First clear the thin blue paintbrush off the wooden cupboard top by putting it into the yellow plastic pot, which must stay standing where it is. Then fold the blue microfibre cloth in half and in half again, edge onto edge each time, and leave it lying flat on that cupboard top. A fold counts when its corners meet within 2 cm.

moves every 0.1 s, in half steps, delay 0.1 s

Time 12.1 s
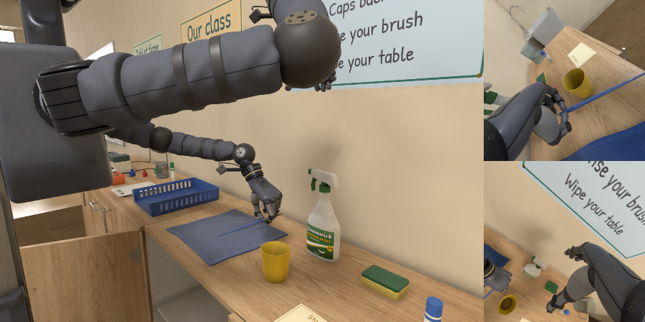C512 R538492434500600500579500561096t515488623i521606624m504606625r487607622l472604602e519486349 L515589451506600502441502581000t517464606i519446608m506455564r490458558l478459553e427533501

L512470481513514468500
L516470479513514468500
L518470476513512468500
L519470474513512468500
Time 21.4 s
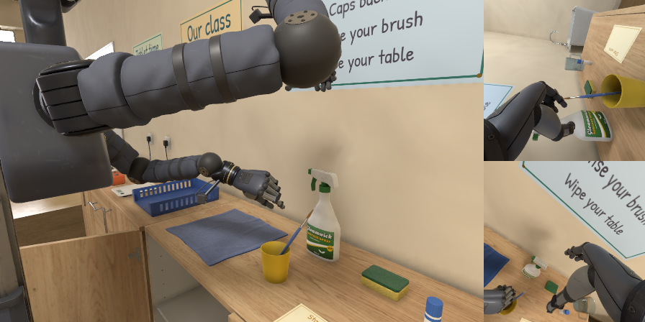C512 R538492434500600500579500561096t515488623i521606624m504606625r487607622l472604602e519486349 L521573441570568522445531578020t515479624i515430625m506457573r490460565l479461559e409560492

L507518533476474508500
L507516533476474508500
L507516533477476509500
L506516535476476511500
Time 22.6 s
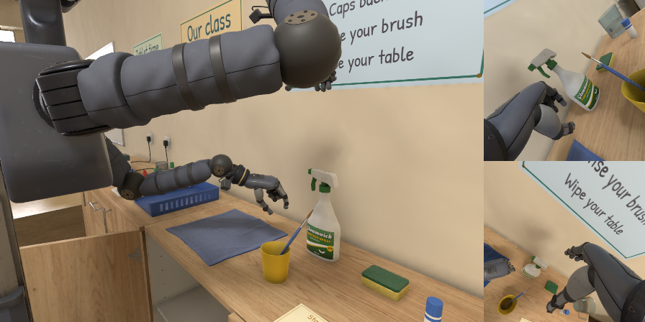C512 R538492434500600500579500561096t515488623i521606624m504606625r487607622l472604602e519486349 L525585464539592508408538508022t515479625i515428625m506456574r490460566l478461559e408569475

L506516535475476510500e515486517
L507516538477474509500e514488511
L508518536477474509500e516486515
L506518535476474511500e516484515
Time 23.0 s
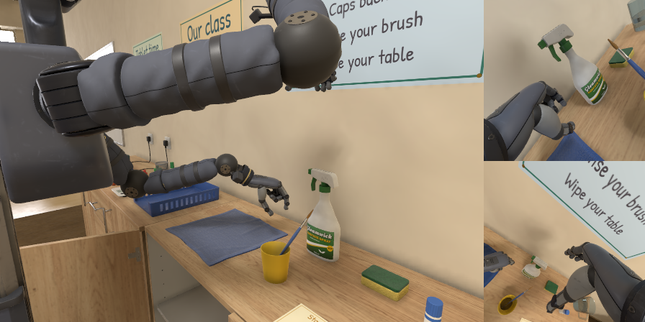C512 R538492434500600500579500561096t515488623i521606624m504606625r487607622l472604602e519486349 L527588471532595498406531487022t515479625i515428625m506456574r490460566l478461559e410567477

L506516532476474511500e517488503
L506516525476476508500e516486505
L504516524476476508500e514484511
L502514523476474511500e516484508
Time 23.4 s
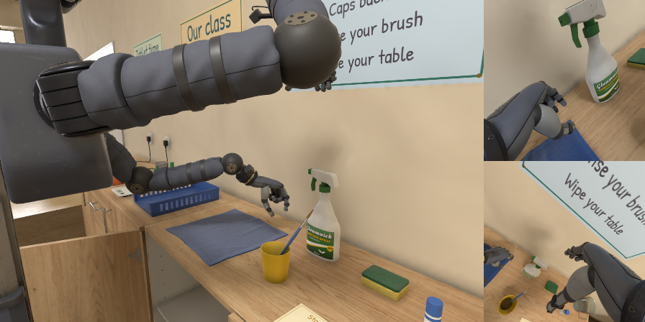C512 R538492434500600500579500561096t515488623i521606624m504606625r487607622l472604602e519486349 L528592478526595484410518461022t515479625i515428625m506456574r490460566l478461559e414563480

L503514518476474511500e517486506
L504514517477476509500e517484511
L506528525484482506500e512486510
L505542534491490504500
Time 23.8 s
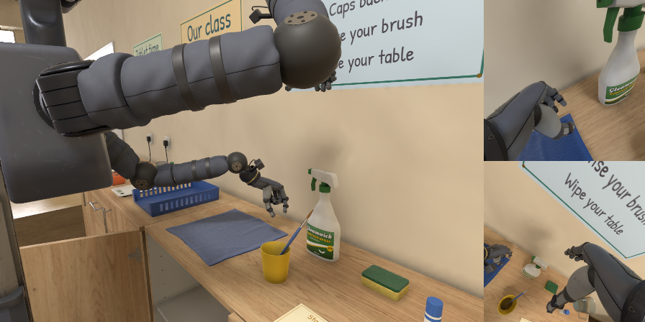C512 R538492434500600500579500561096t515488623i521606624m504606625r487607622l472604602e519486349 L528594481523594473417504445022t515479625i515428625m506456574r490460566l478461559e417561481

L504552531
L503556521e506492506
L502550511500500500500e504490512
L501538506e504494509
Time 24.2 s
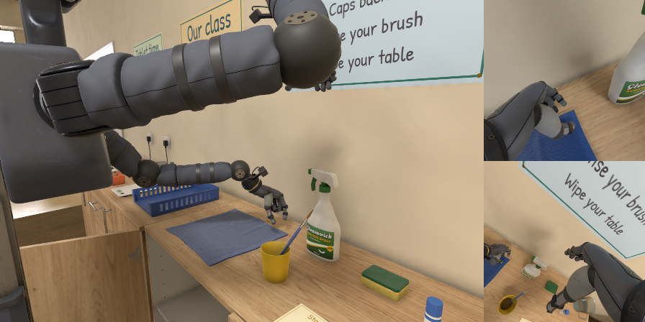C512 R538492434500600500579500561096t515488623i521606624m504606625r487607622l472604602e519486349 L529605487522593470419500441022t515479625i515428625m506456574r490460566l478461559e418560482

L499522502e501498503
hold
L500504500
hold
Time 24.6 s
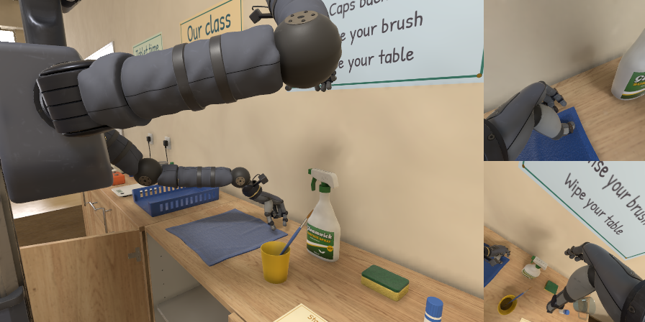C512 R538492434500600500579500561096t515488623i521606624m504606625r487607622l472604602e519486349 L529609488522593470419500441022t515479625i515428625m506456574r490460566l478461559e419559483

hold
hold
hold
L501516498
L501528498
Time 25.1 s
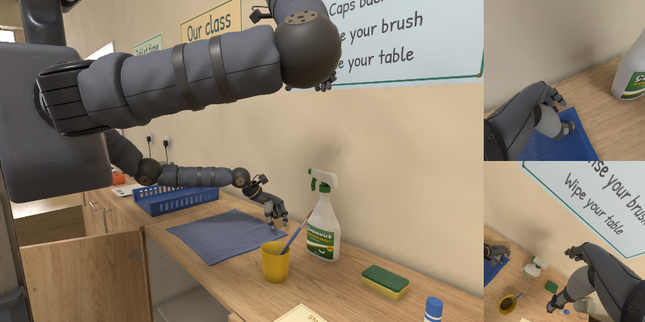C512 R538492434500600500579500561096t515488623i521606624m504606625r487607622l472604602e519486349 L530610488522593470419500441022t515479625i515428625m506456574r490460566l478461559e419559482

L499530497
L501522498e502498504
L500514500e500496507
Le498498506
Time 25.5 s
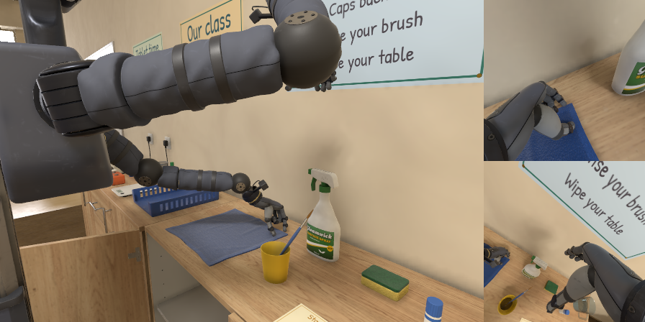C512 R538492434500600500579500561096t515488623i521606624m504606625r487607622l472604602e519486349 L530615487522593470419500441022t515479625i515428625m506456574r490460566l478461559e420559481

hold
hold
Lt500500499
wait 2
L501504503
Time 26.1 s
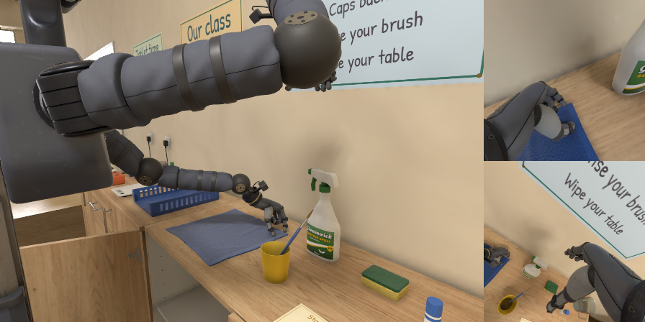C512 R538492434500600500579500561096t515488623i521606624m504606625r487607622l472604602e519486349 L530615487522593470419500441022t515479624i515428625m506456574r490460566l478461559e420558482

hold
Lt500498500i500503500r500500499
Lt500493499i500507499m500500497r500500497l501500498
hold
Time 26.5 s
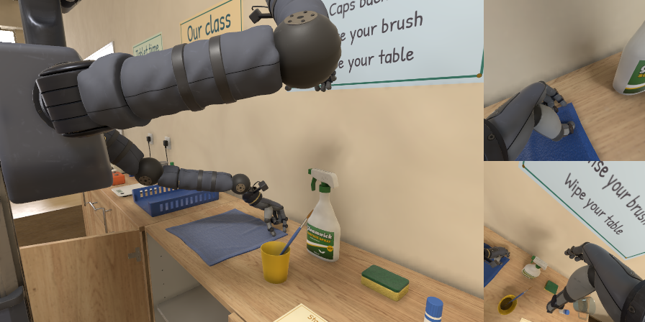C512 R538492434500600500579500561096t515488623i521606624m504606625r487607622l472604602e519486349 L530615488522593470419500441019t515477624i515430625m507456573r490460565l478461559e420558482

Lt500493499i500506499m500500497r500500497l501500497
L501504498t501489498i502511497m500500497r500500497
L501506498t501483496i502517495m500500497r500500497l500500498
L500508500t501484495i502515495m500500497r500500497l500500498
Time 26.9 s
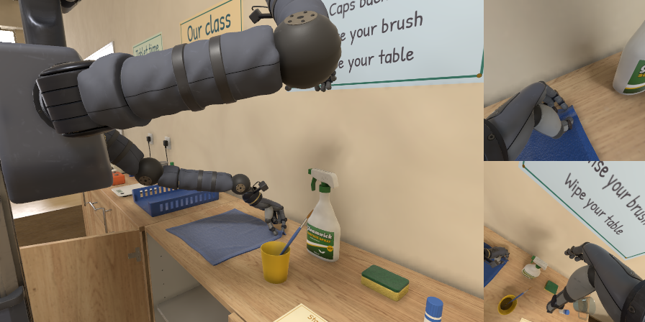C512 R538492434500600500579500561096t515488623i521606624m504606625r487607622l472604602e519486349 L530616488522593470419500441004t516467622i517440623m507456570r490460562l479461556e420558482

L502506501t501488496i501510497m500500497r500500497l500499498
L502506501t501488496i502509497m500500497l501499498
L502508501i502510497m500500497r500499498l500499498
Lt501487496m500500497l500499498
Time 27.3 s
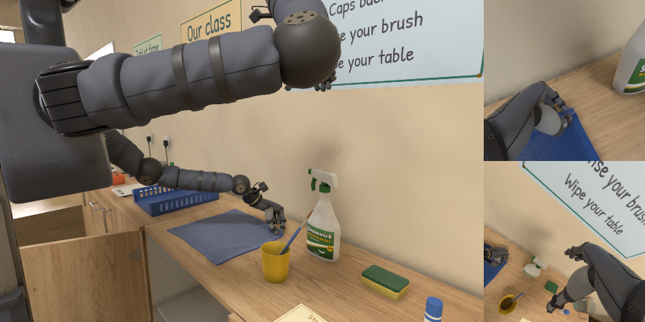C512 R538492434500600500579500561096t515488623i521606624m504606625r487607622l472604602e519486349 L530616488522593470419500441000t516463622i517445622m507456566r490460559l479460553e420558482

L500508500t500486496i501511496m500499498r500499498
L500510500i501512496r499499499l500499499
Lt501485495m500499499l500499499
Li502514495r500499499
Lt501484494r500498499
hold
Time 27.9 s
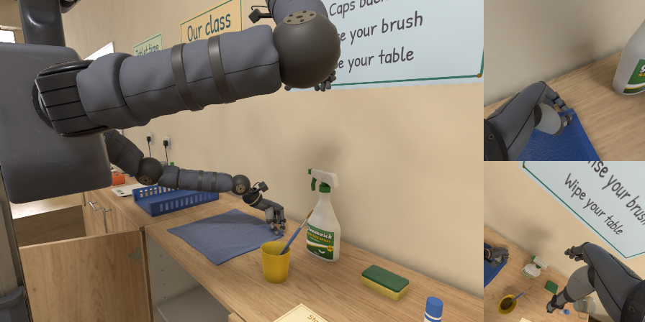C512 R538492434500600500579500561096t515488623i521606624m504606625r487607622l472604602e519486349 L530616488523593470419500441000t516463623i517446623m507455562r490458556l478458551e420558482

Lt501483494i502514494
L500502500
L495490497502498501500
L488478490500496500500i503515494
L478458482500496500500
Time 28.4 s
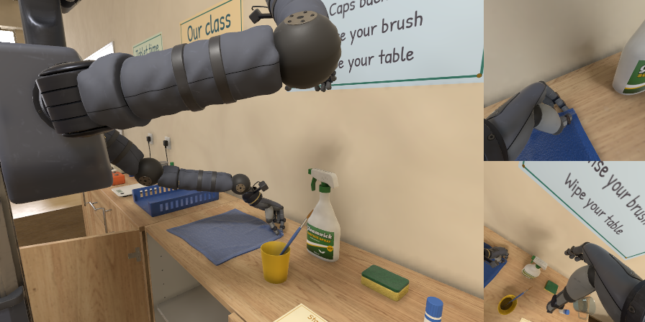C512 R539493434500600500579500561096t515488623i521606624m504606625r487607622l472604602e519486349 L529614487522593470420500440000t516463623i516446623m507455562r490457556l478458551e418560482

L470440476t502483494
L464436468502498497500t501482493
L455440462505498496500i502516493
R500502500 L448448455507498493500
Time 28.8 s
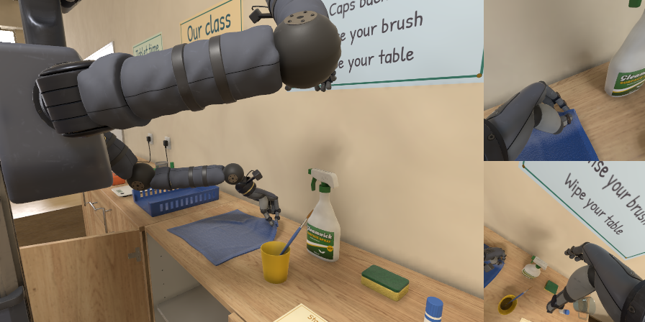C512 R538492434500600500579500561096t515488623i521606624m504606625r487607622l472604602e519486349 L523603482524593472421502438000t517463623i518446624m507455562r490457556l478458551e411564484

L442454449508500491500
L437464446509502489500e444526498
L434476444509502489500e442526494
L431498444509500489500e435530483
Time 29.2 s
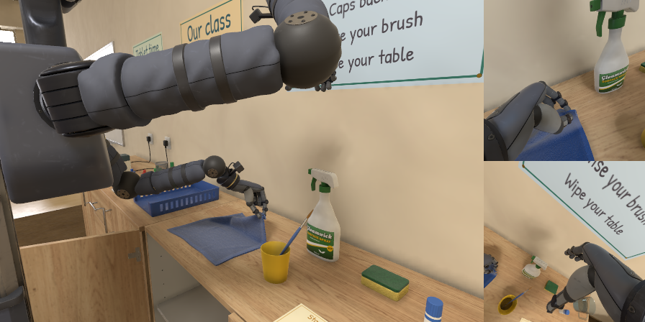C512 R538492434500600500579500561096t515488623i521606624m504606625r487607622l472604602e519486349 L509591470532592479422513438000t518463623i521446624m507455562r490457556l478458551e396572482

L434518444510500488500e429530474
L438534444511502486500
L441546448511502486500
L448552455507500488500
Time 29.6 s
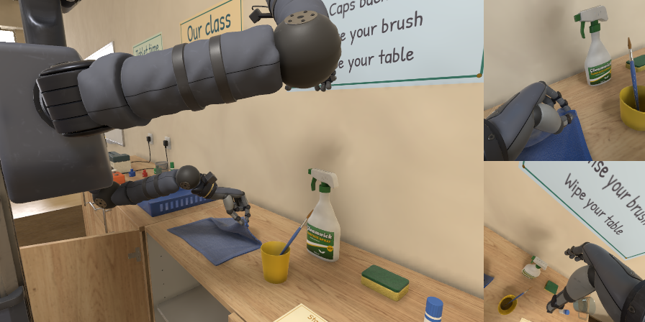C512 R538492434500600500579500561096t515488623i521606624m504606625r487607622l472604602e519486349 L497594460540590485424523440000t518462623i521446624m507455562r490457556l478458551e383577477

L456556465506500490500
L466554471508500491500e454508476
L474548477507500493500
L480538483503500495500
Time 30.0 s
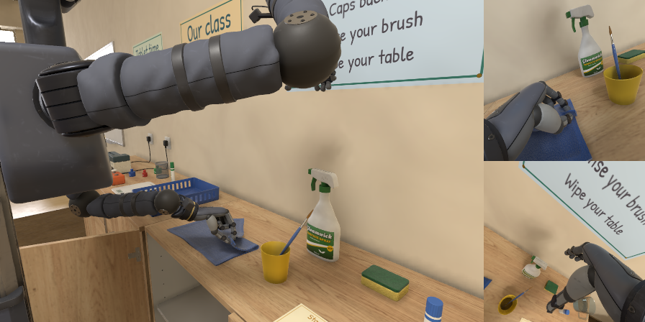C512 R538492434500600500579500561096t515488623i521606624m504606625r487607622l472604602e519486349 L486606451548587491427534442000t518462623i521446624m507455562r490457556l478458551e368581469

L484532488502500497500
L490518494
L497508498501500498500
hold
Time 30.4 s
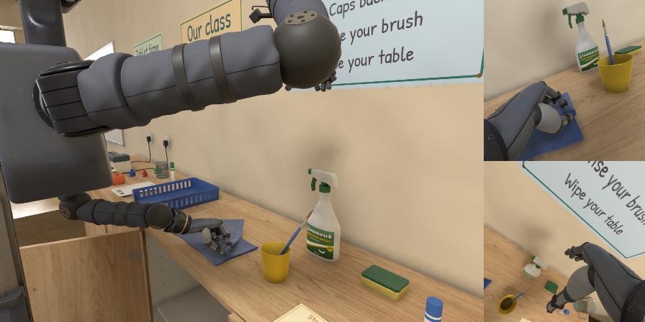C512 R538492434500600500579500561096t515488623i521606624m504606625r487607622l472604602e519486349 L483611449550586492427537442000t518462623i521446624m507455562r490457556l478458551e365581466

hold
hold
Lt500483494i499515493
Lt499493497i498507497m500501504r500501502l501501502
Lt498508500i496491500m499500507r500501504l501503504
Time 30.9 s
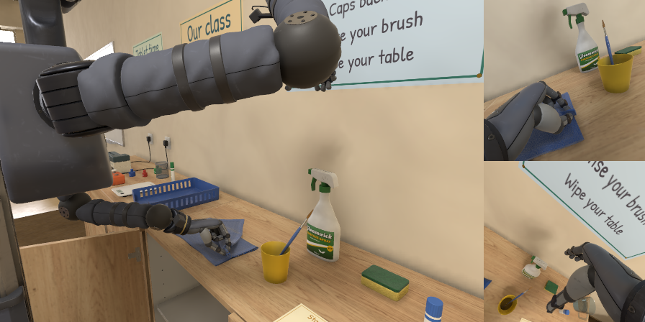C512 R538492434500600500579500561096t515488623i521606624m504606625r487607622l472604602e519486349 L483611449550586493427537442000t517462623i519445624m507455563r490457556l478458551e365581466

Lt498516501i496483501m499501509r500502509l501502507
Lt499517501i497482501m500501508
Lt499511501i498489501m500501504l500500503
Lt500503500i500497500m500500502r500500502l500500502
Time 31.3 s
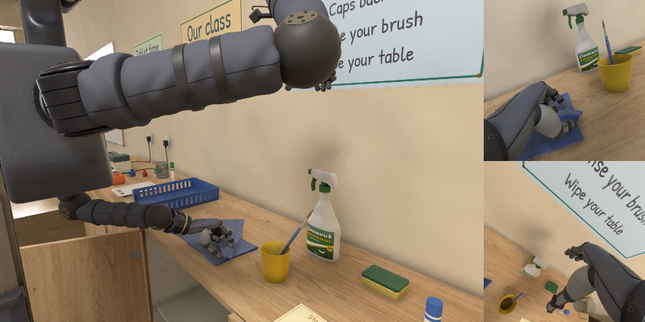C512 R538492434500600500579500561096t515488623i521606624m504606625r487607622l472604602e519486349 L483611449550586493427537442022t515479624i515427625m506457574r490460565l479460558e365581466

hold
Lt500499500i500501500
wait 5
L493500496
L477496483
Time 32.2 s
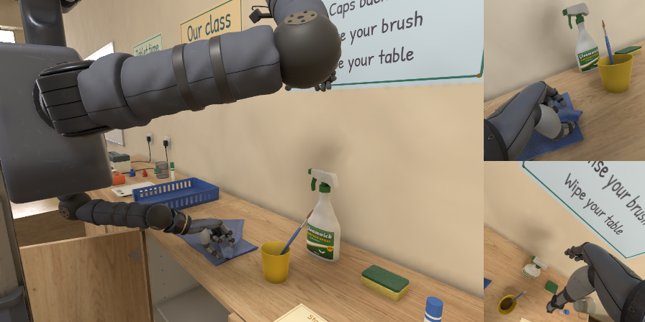C512 R538492434500600500579500561096t515488623i521606624m504606625r487607622l472604602e519486349 L483611449550586493427537442022t515479624i515427625m506457574r490459566l479461559e365581466

L463486472500502500500
L457462468e469498497
L465444480e481496504
L488440516501502506500
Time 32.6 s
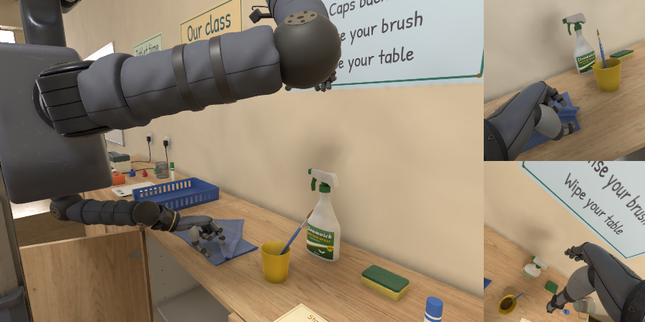C512 R538492434500600500579500561096t515488623i521606624m504606625r487607622l472604602e519486349 L475603443550586492427538443021t515479624i515427625m506457574r490459566l479461559e358580465

L507450552503504514500
L521472582503506518500
L527494600504508519500
L526500604506508520500e545470590
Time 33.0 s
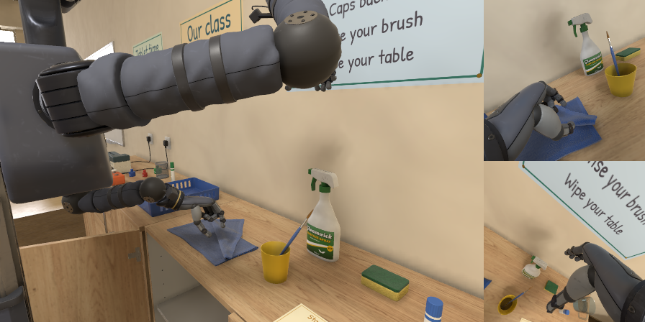C512 R538492434500600500579500561096t515488623i521606624m504606625r487607622l472604602e519486349 L477596457541591493422531446021t515479624i515428625m506457574r490459566l479461559e363579474

L526502604505506522500e544464587
L527502603505506522500e542460579
L527500603506508520500
L526500604504508519500
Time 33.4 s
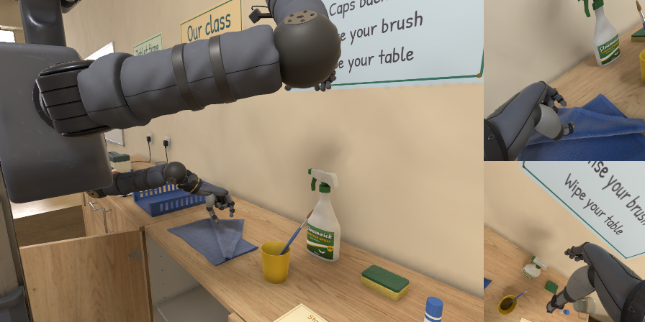C512 R538492434500600500579500561096t515488623i521606624m504606625r487607622l472604602e519486349 L483596480525597495415520452021t515479624i515428625m506457574r490459566l479461559e372572492

L526502604503506521500
L527504603505506522500
L526508597505508522500
L521518582506506520500
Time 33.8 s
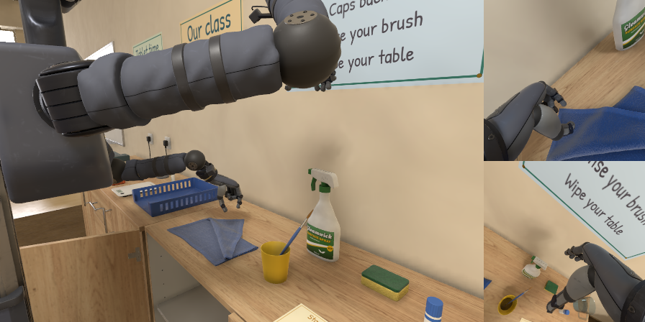C512 R538492434500600500579500561096t515488623i521606624m504606625r487607622l472604602e519486349 L488596503509600498410507457021t515479624i515428625m506457574r490459566l479461559e381562504

L519530564505504515500
L513544544
L506550528
L501546513
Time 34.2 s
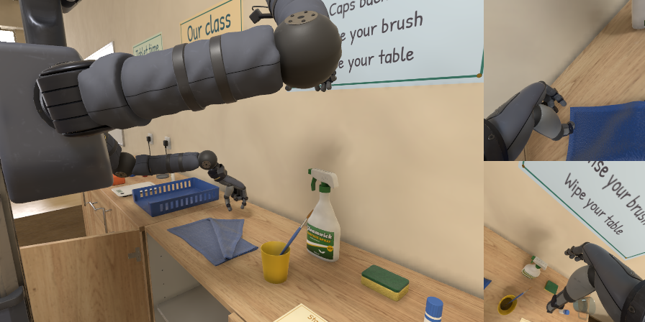C512 R538492434500600500579500561096t515488623i521606624m504606625r487607622l472604602e519486349 L491604515499600500408499460021t515479624i515428625m506457574r490459566l479461559e388557507

L500536504
L500520500
hold
hold
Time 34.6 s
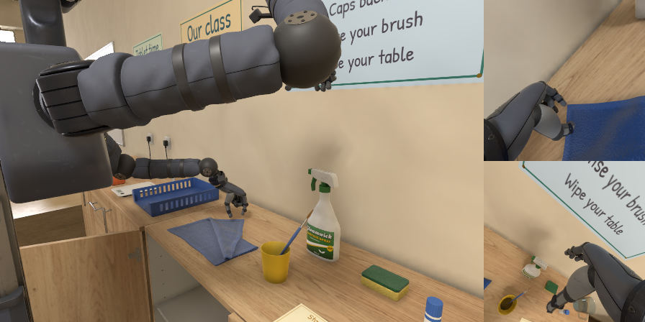C512 R538492434500600500579500561096t515488623i521606624m504606625r487607622l472604602e519486349 L492609517500600500408500460021t515479624i515428625m506457574r490459566l479461559e389559506

L498502499
hold
L499506502
L499520502
L500530500
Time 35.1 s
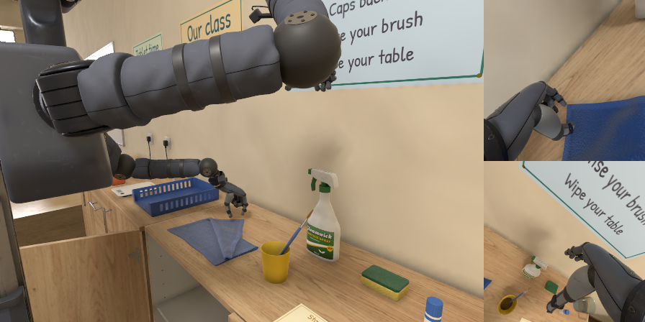C512 R538492434500600500579500561096t515488623i521606624m504606625r487607622l472604602e519486349 L491610517500600500408500460021t515479624i515428625m506457574r490459566l479461559e388559506

L500528500
L499520502
L497512501
hold
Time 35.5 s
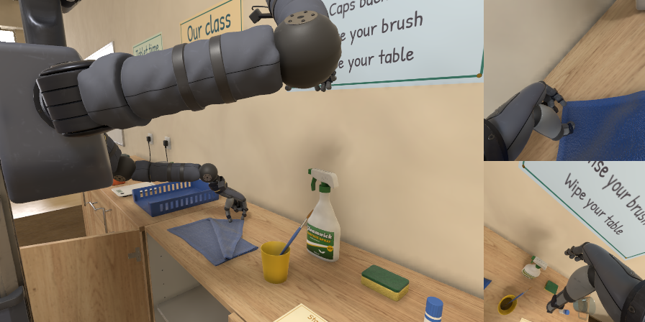C512 R538492434500600500579500561096t515488623i521606624m504606625r487607622l472604602e519486349 L491615517500600500408500460021t515479624i515428625m506457574r490459566l479461559e389560504

hold
hold
Lt500496500i500505500
L500506500
L500508500t500496500
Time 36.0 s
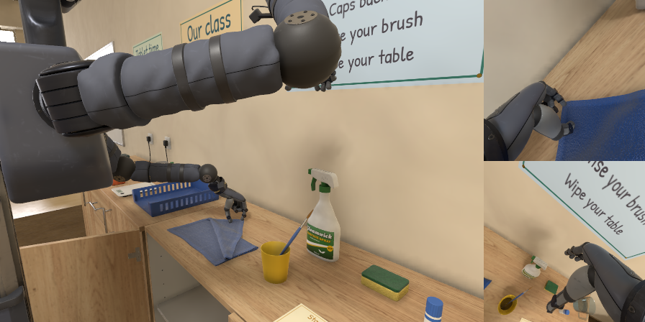C512 R538492434500600500579500561096t515488623i521606624m504606625r487607622l472604602e519486349 L491615517500600500408500460020t515478624i515428625m506457574r490459566l479461559e388561504

L500508500t500496500i500505500
Li500505500
L500510500t500496500i500505500
Lt500496500i500506500
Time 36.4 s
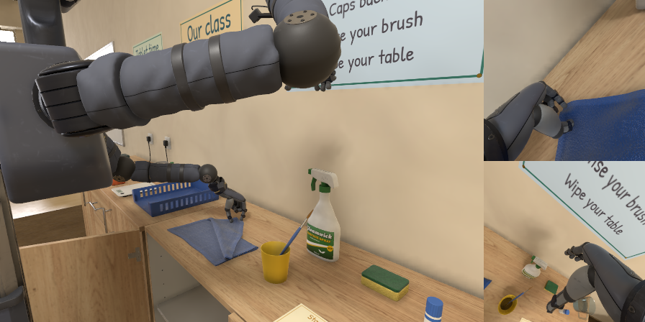C512 R538492434500600500579500561096t515488623i521606624m504606625r487607622l472604602e519486349 L491615517500600500408500460013t515473624i515434626m506457574r490459566l479461559e389561504

Lt500496500i500506500
Lt500496500i501506500
Lt500496500i501507500
Lt500495500i501507500
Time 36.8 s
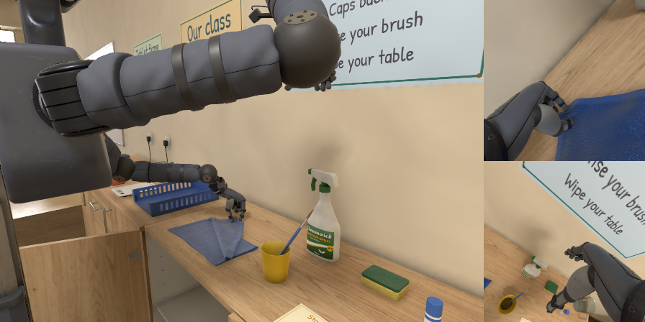C512 R538492434500600500579500561096t515488623i521606624m504606625r487607622l472604602e519486349 L491615517501600500408501460008t515470624i515439626m506457574r490459566l479461559e389561504

Lt500495500i501507500
Lt500495500i501508499
L497512501t500494500i501509498
Lt500494500i501508498
